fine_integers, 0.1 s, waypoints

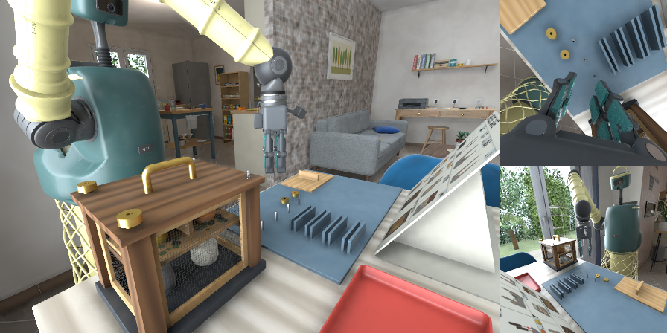R 720 -6 153, 1 0 -100, 51 -86 1, 36. Base. Camera 970 -546 328, -49 82 -29, 86 50 -3
72038,-555,15325,30235,8366,144,3585,0,0,0

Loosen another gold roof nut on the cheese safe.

72301,-7794,22260,31298,-2006,62,3587,17,6,-6
